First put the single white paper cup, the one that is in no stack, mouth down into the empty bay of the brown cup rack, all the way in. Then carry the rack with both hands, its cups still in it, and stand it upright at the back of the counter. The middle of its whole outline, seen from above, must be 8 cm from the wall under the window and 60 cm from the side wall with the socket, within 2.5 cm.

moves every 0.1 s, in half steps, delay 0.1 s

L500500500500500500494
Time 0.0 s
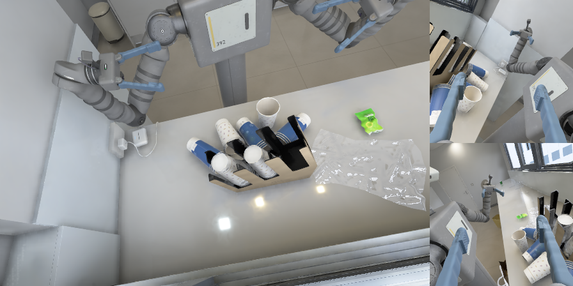C562 R440613368598512513510521403124e379686380 L560624395408520467462461584124e614685456

L497506498500500497500
L491516495500502493500
L479536489498506483500
L466558482497508475500
L455578473496512466500
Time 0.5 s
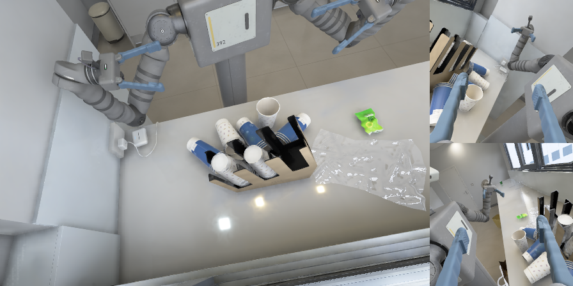C562 R440613368598512513510521403124e379686380 L558627394408523468461463584118e615684457

L448590470495512461500
L446594469494514458500e523468487
L446596469496512456500e521466479
L446598469494512455500e520464467
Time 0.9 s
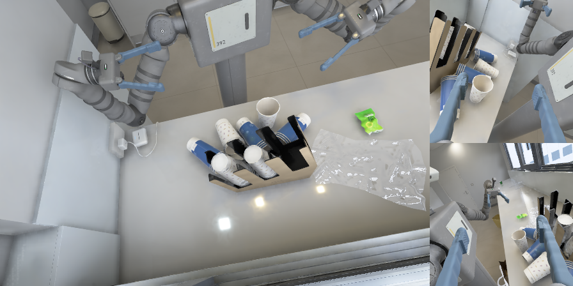C562 R440613368598512513510521403124e379686380 L550641390413541474461473588118e618680457

L444598467494512455500e517466458
L444598467494514455500e511468446
L447596467494514455500e506472434
L449594468494512458500
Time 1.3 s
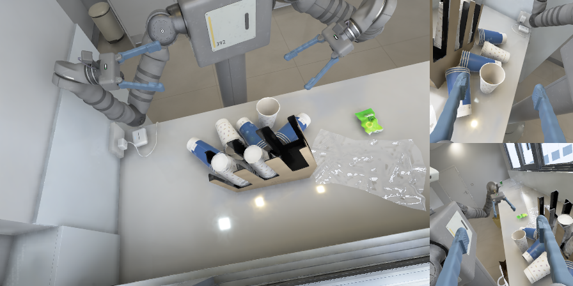C562 R440613368598512513510521403124e379686380 L540657384424562479463486592118e621674450

L450590469494512458500
L458576473494510465500
L469554478495508474500
L481532488498504483500
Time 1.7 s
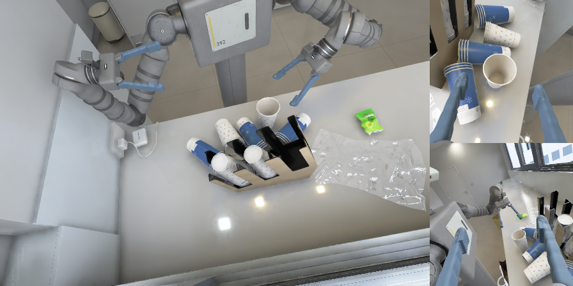C562 R440613367598512513510521403124e379686380 L532673379439578482468497595118e620671438

hold
L497506498
hold
hold
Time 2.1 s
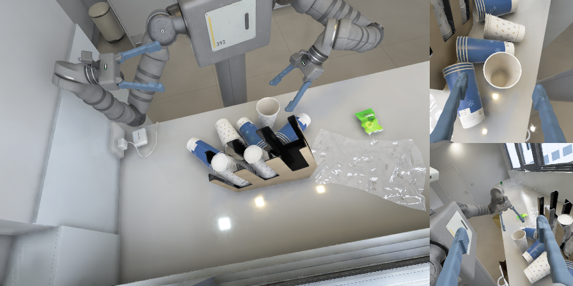C562 R440613368598512513510521403124e379686380 L530677377445582483470500595118e619669433

hold
L492510497
L484522495
L467546490
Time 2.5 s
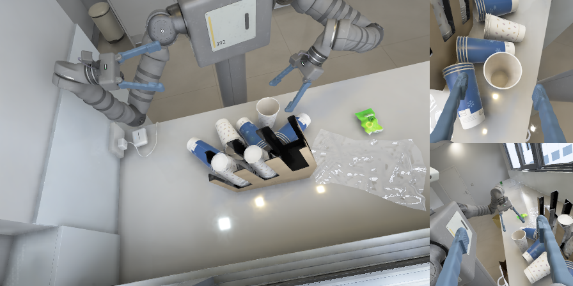C562 R440613368598512513510521403124e379686380 L529678377445582483470500595118e619670433

L455564486
L449572484e463550492
L451570485
L462554491
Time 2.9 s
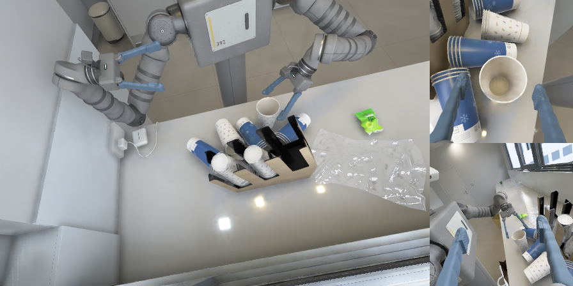C562 R440613368598512513510521403124e379686380 L522688375445582483470500595118e615675432

L475536493
L488518496
hold
hold
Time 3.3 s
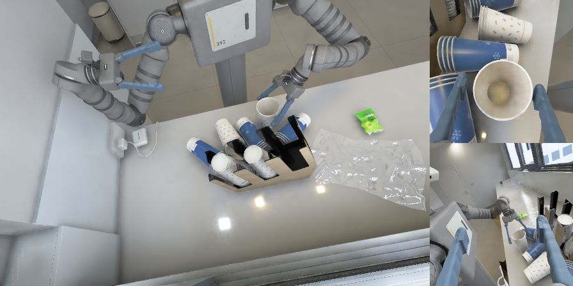C562 R440613368598512513510521403124e379686380 L518694373445582483470500595118e611680431

L500500500500500500460
hold
hold
hold
hold
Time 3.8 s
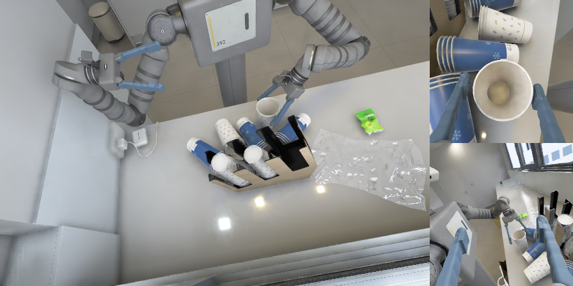C562 R440613368598512513510521403124e379686380 L518694373445582483470500595100e611680431

hold
hold
hold
L500500500500500500497
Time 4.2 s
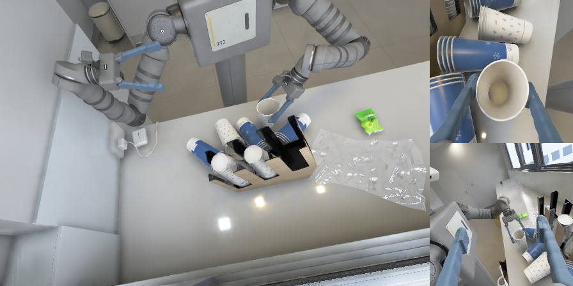C562 R440613368598512513510521403124e379686380 L518694373445582483470500595080e611680431

hold
hold
L499500502500500500496
L499500502500500500490
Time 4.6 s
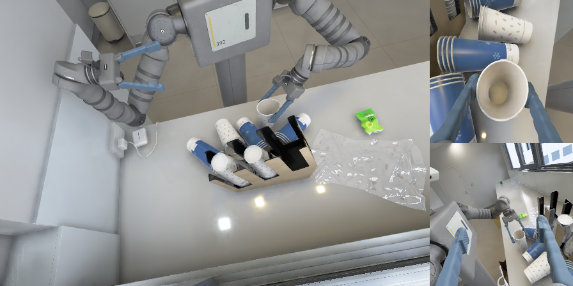C562 R440613368598512513510521403124e379686380 L518694373445582483470500595077e611680431

L500502500500500500505
hold
L500502500500500500507
hold
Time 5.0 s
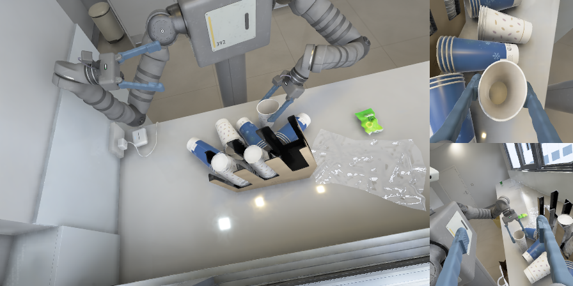C562 R440613368598512513510521403124e379686380 L518694374445582483470500595079e611680431

L500500500
hold
L500500500500500500496
hold
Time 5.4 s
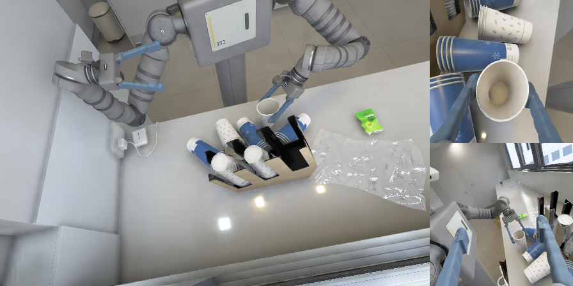C562 R440613368598512513510521403124e379686380 L518694374445582483470500595079e611680431

hold
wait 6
R504500498503500500476 L500484500
R508498493508500499500 L500464500
R517496488514502498500 L501430498
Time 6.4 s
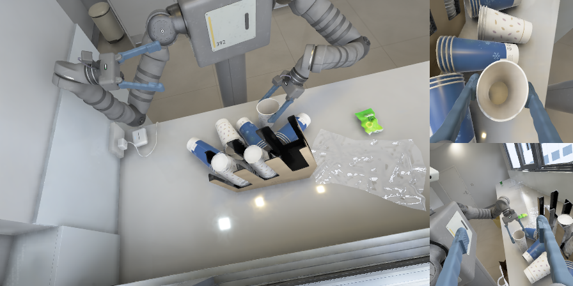C562 R440613367598512513510521403124e379686380 L518694374445582483470500595078e611680431

R525494481521502496500 L500402497502500501500
R530494478525504497500 L498388493504496505500e495458438
R534492476528504496500 L496390489509492512500e488468443
R534492476530504498500 L493404482514484521500e482488458
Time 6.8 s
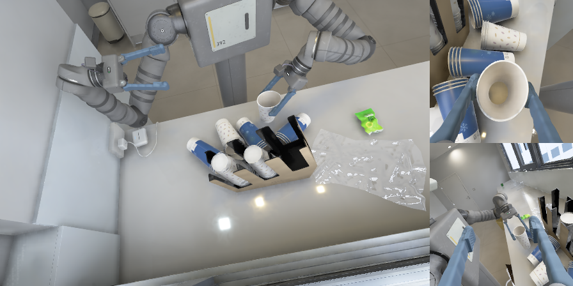C562 R444612365599509513509532406100e382687378 L518680373445581483469499595077e611674422

R535492474531504496500 L491418475519478527500e478504470
R535494474531502496500 L490428470523474533500e471516478
R535492474531502496500 L492434468524474534500e469522481
R535492474531504496500 L493434467524474534500e467522480
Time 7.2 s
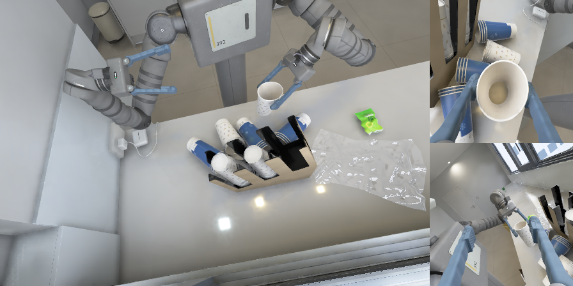C562 R450611360599505512508548412100e386688376 L516665369436575483460485590077e608673416

R535492474531504496500 L492434468523474533500e466522479
R535494474529504495500 L491434465523472533500
R535492474529504495500 L490434467523472533500
R535492474531504496500 L491434465524472534500
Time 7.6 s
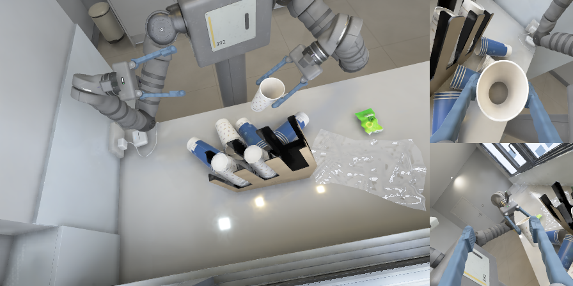C562 R456610356599501511508562422100e390689374 L515653364425564482451464580078e602676412

R534492473530504498500 L491434465524472534500
R534494476530504498500 L491434465524474534500
R535494474529504495500e534508488 L491434465523474533500e452518473
R535494474529504495500e537508488 L491434465523472533500e449516471
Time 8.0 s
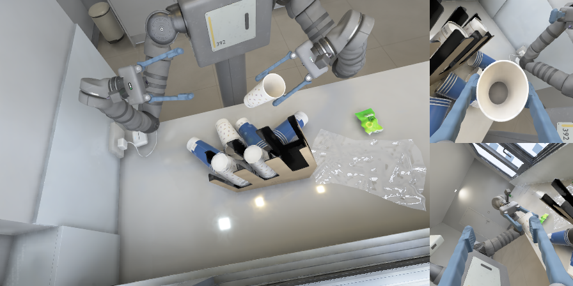C562 R462608352600497509508575434100e395690372 L513642358417551478448444565077e596679408

R535492474531504496500 L491434465523472533500
R534492473531504496500 L493434467524472534500
R534492473531504496500 L494432465524472534500
R535494474531504496500 L494432465524472534500
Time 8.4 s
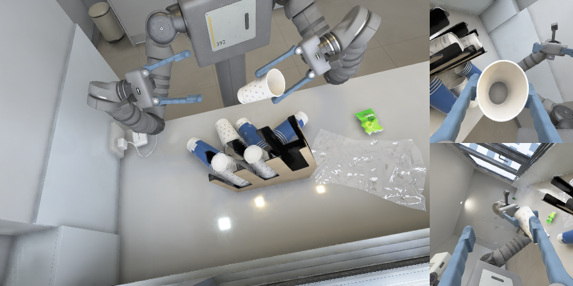C562 R468607347600493506509585449100e400691370 L512631352412538470452426547077e588681404

R535494474530504498500 L494432465523472533500
R534494476528502496500 L494434465523474533500e445500470
R532492474528502496500 L494434465523474533500
R530494478526504495500 L492434464523472533500
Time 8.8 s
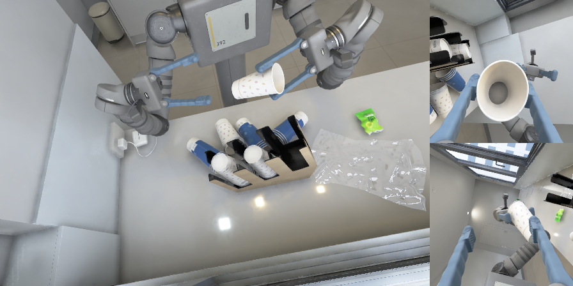C562 R474606343599491503510593464100e405691368 L511619346412526461461412529078e580681398

R526494479522504497500 L494434465523472533500
R518496486517502498500 L493436467523472533500
L494440468521474531500
L497450475516480525500
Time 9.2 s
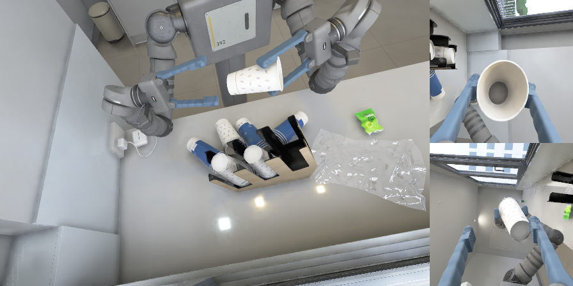C562 R478605339599488500512597477100e409691367 L510608340415516450476404511077e571679393

L499464482511486519500
L500482490507492510500
L499492494
hold
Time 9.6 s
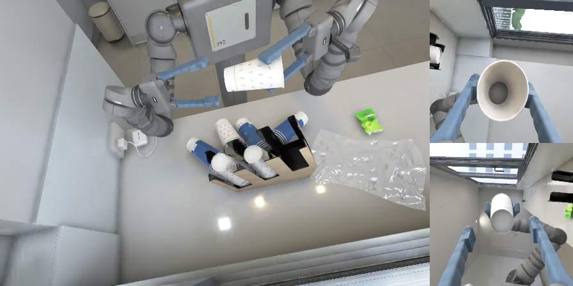C562 R478605339599488500512597479100e409691367 L510602337419510443487401501078e567677390

hold
hold
R510498500
R522496497e519498492
R542494497500498500500e531496486
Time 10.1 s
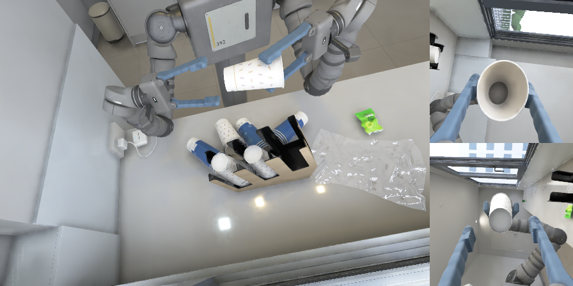C562 R479605339599488500512597479100e409691367 L510601336419510442488401500078e566677390

R558492497e541494483
R565490497500498500500
R564490499498498499500
R548494499
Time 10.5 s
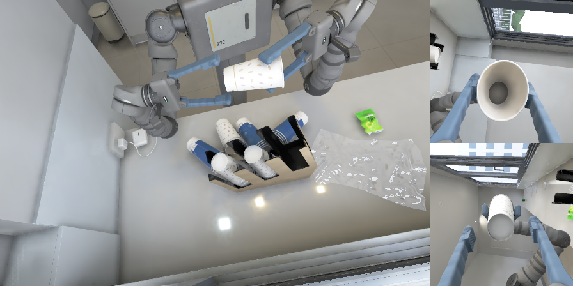C562 R487604338599488501512597479100e415690364 L510601336419510442488401500077e567677390

R533496500
R517498501
hold
hold
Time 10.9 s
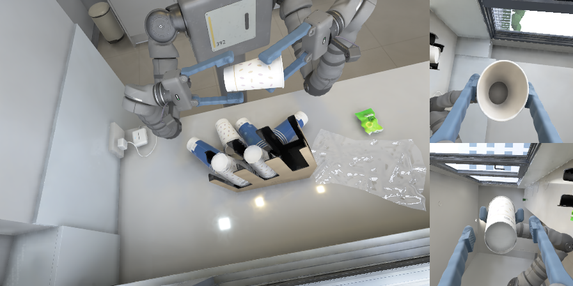C562 R494603338599488502513597479100e419690363 L510601336419510442488401500078e567677390

R500500500500500500460
R500500500500500500460
R500500500500500500460
R500500500500500500460
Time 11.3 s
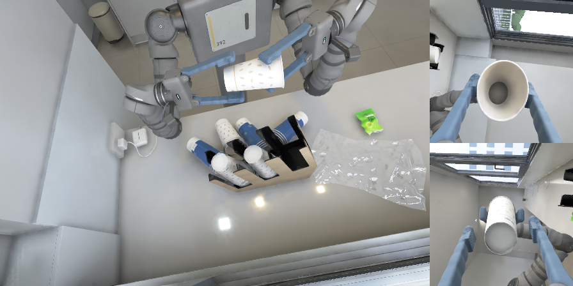C562 R494603338599488502513597479091e420690363 L510601336419510442488401500078e567677390

R500500500500500500475
hold
hold
hold
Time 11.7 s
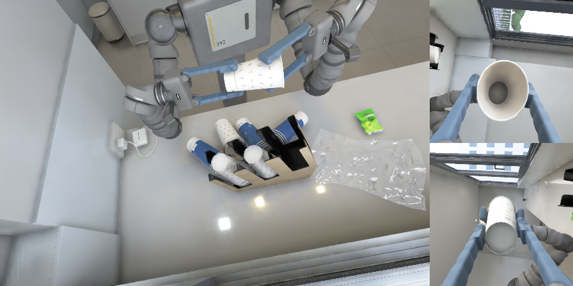C562 R494603338599488502513597479055e420690363 L510601336419510442488401500077e567677390

hold
hold
L500500500500500500533
hold
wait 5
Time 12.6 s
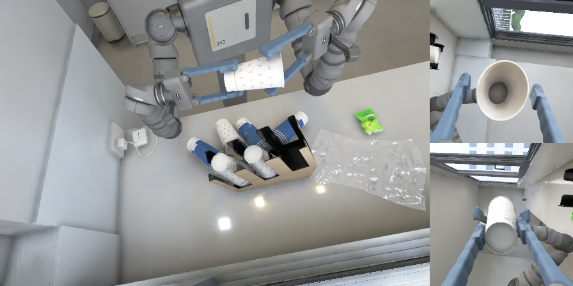C562 R494603338599488502513597479055e420690363 L510601336419510442488401500110e567677390

hold
L510498500
R500500500499500502500 L524498501
R502502497494496505500 L544496501500500497500
R506504495486492512500 L564494502499498492500
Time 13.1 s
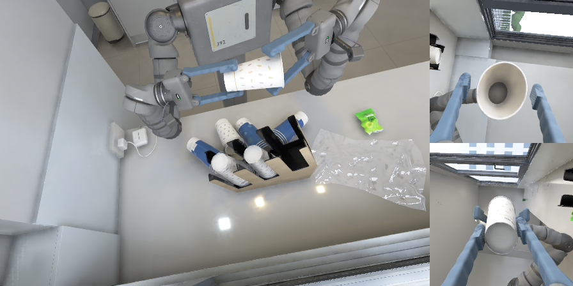C562 R494603338599488502512597478055e419690363 L512601337419510442488401500110e567677390

R510506490478488519500 L568496504499496482500
R513508487470484522500 L552500507498496470500
R514510485466482524500 L534506508498494460500
R515510484464482528500 L520510507497494455500
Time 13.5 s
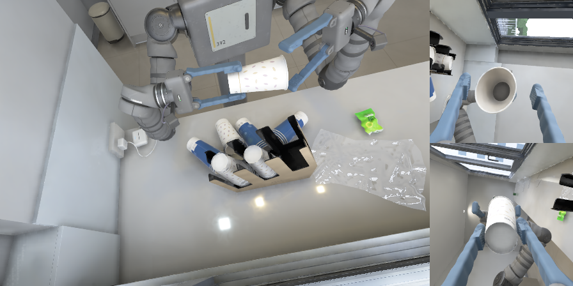C562 R496604337599499511504594466055e415683358 L522601337422518441476403501110e579672391

R517510485464482528500 L514510508498492453500
R515510484464482528500e478416456 L511510509498492450500
R515510484464482528500 L511510509498492450500
R513510483464482528500 L513510510498494450500
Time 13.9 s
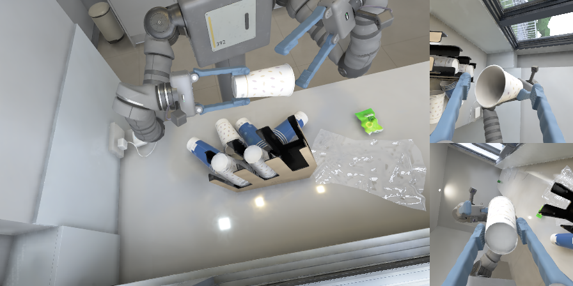C562 R499606334596518520495584447055e410670350 L524602339432538437450413501110e592658391

R515510484462482529500 L513510510498494450500
R513510483462480529500 L513510510498494450500e553394516
R513510483461480528500 L513510510498492450500e547392518
R513510483462482526500 L514510508498492450500
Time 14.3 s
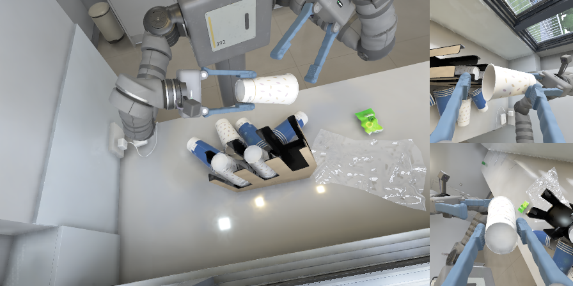C562 R502607331589539524489569429055e408654344 L526604340449555434427432499110e601641393

R513510483464482528500 L513508510498492450500
R512510481464482528500 L513508510498494450500e523388523
R512510481464482528500 L514508508498494450500e516388525
R512510481461482528500 L514508508497494452500e511386529
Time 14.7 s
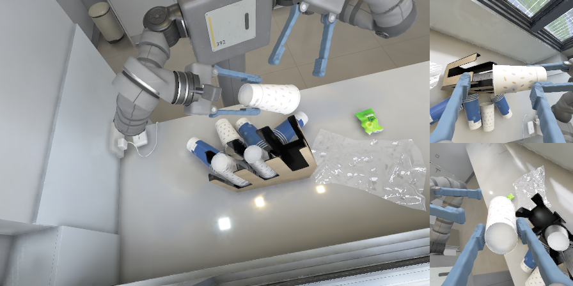C562 R504609328578558523489550414055e408639340 L528606342470566431410456497110e607623396

R513510480461482528500 L514508508497492452500e501390526
R513510483461482528500 L514508508497492452500e492392524
R512512484464482528500 L512508507498492450500e483392525
R512516484464482528500 L512510504498494450500e475394526
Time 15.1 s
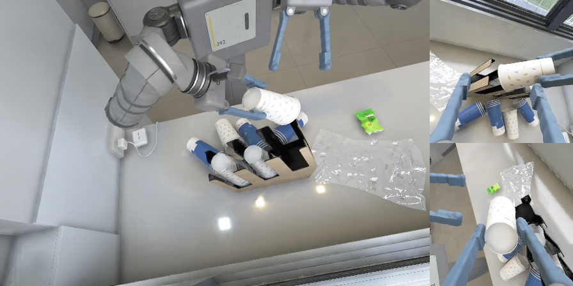C562 R506611325565574517493528404055e410624339 L530607343493570429402483493110e607604400

R512518484464482528500 L512510504498494450500e468392528
R513518487461482528500 L512510504498494450500e461396528
R513516487462482526500 L511508506497492452500e452398526
R511516486464482528500 L511508506498492453500e447408523
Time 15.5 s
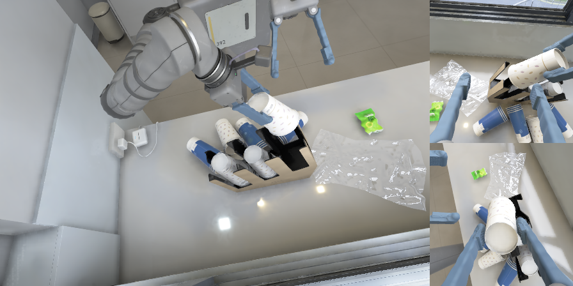C562 R508614323551586505501506400055e414613339 L532609344516568428401512489110e603586405

R510514487469484524500 L509506505499494459500e448424518
R507510490477488517500 L510504503499496469500e458444516
R505506494484492511500 L506502502499498479500e473464512
hold
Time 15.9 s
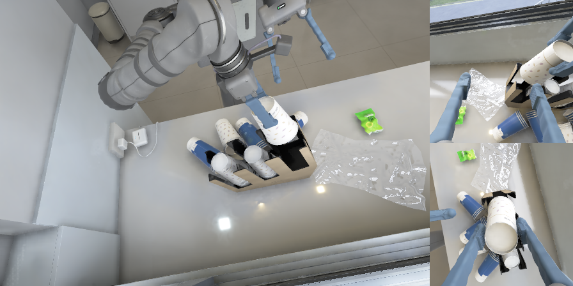C562 R510616321539592494510490401055e417605340 L534610344534561428407534486110e594572408

hold
hold
hold
R502510501502500501500
R507526500502500504500
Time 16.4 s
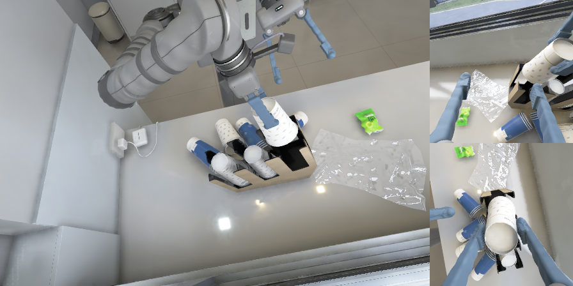C562 R510617320538592493511488401055e418603340 L534610344536560428408537485110e592570409

R519554502504500505500
R530578500505498506500
R540602500509498505500
R544614498510496503500e531574486
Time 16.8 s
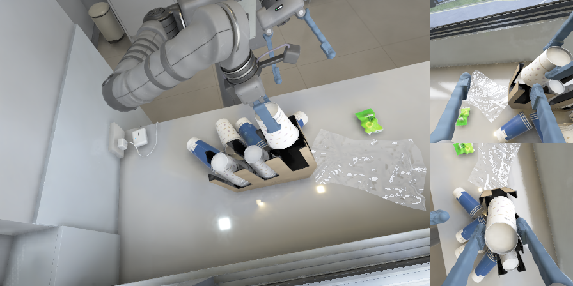C562 R513624321536593494512490401055e420607339 L534610344536560428408537485110e592570409

R548622499512496501500e535582487
R550622498512496501500e537582491
R547620498509496502500e535576494
R546614500509496502500e534570498
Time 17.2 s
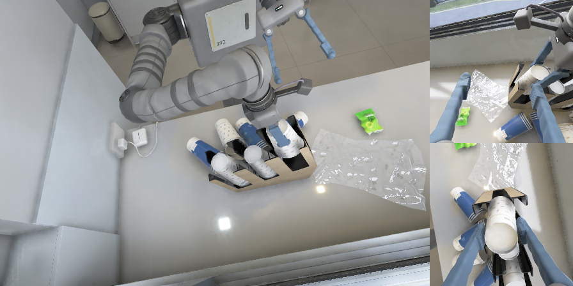C562 R521644320534594501514496401055e426619337 L534610344536560428408537485110e592570409

R538598499
R532580502504498501500
R524564501
R520552503
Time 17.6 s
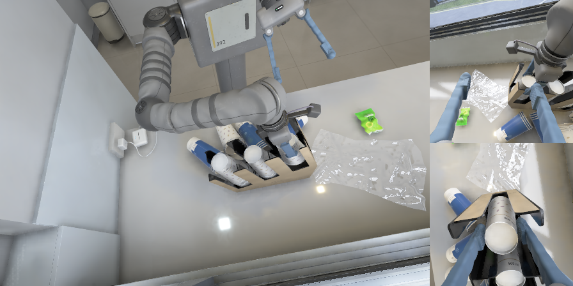C562 R527661320533594506516501401055e431630337 L534610344536560428408537485110e592570409

R516540502
R512526501
hold
R502508501
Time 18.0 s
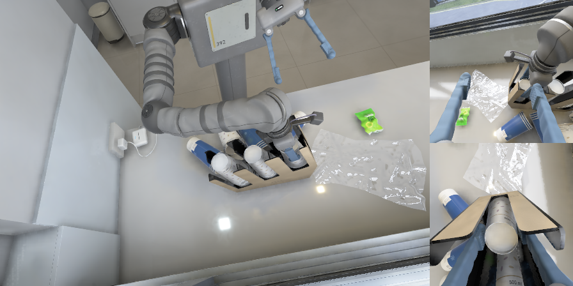C562 R530669321533594507516501401055e433634337 L534610344536560428408537485110e592570409

R502504501
hold
hold
R500500500
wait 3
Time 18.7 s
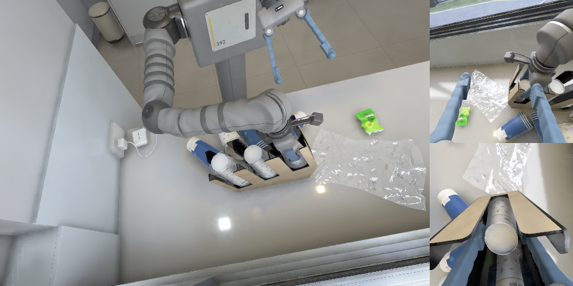C562 R531669321533594506516501401055e433634337 L534610344536560428408537485110e592570409

R500500500500500500523
hold
hold
hold
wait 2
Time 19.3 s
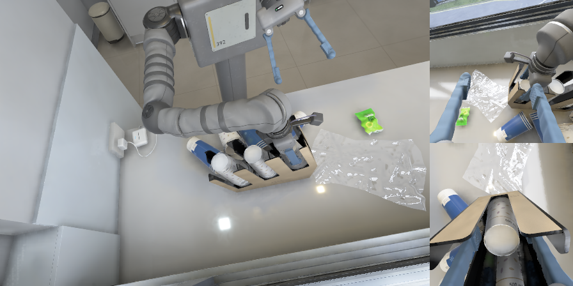C562 R531669321533594506516501401078e433634337 L534610344536560428408537485110e592570409

R498496499
R496484499
R487462497
R475432496497502498500
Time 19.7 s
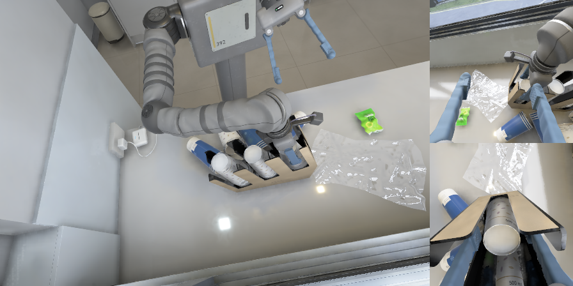C562 R530668320533594506516501401078e433634337 L534610344536560428408537485110e592570409

R465406496491504498500
R457388497485506496500
R453392502485512496500
R451412505488520493500e452464503
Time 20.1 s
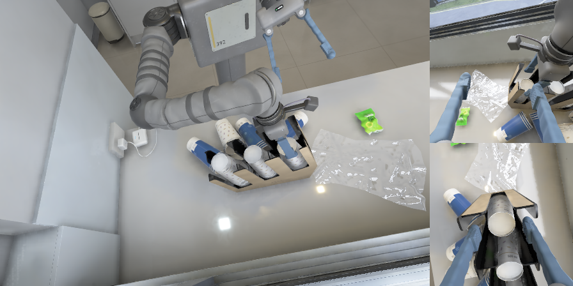C562 R524652320534594500514495401078e428626337 L534610344535560428408537485110e592570409

R453442509493528492486e452490503
R455472513500536490500
R458492516507540488500
R457502517510542487500
